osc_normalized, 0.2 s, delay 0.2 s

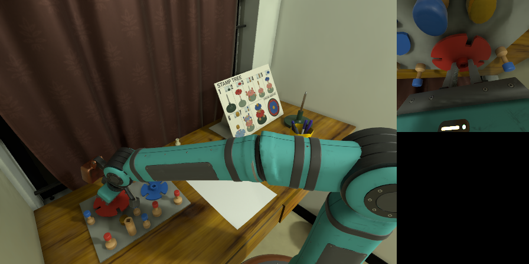R 664 182 37, 52 10 -85, -19 98 -1, 25. Camera 119 359 617, 52 -64 -56, -79 -61 -4

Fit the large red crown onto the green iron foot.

[-0.105, -0.205, 0.171, 0.007, -0.005, -0.121, 1.00]
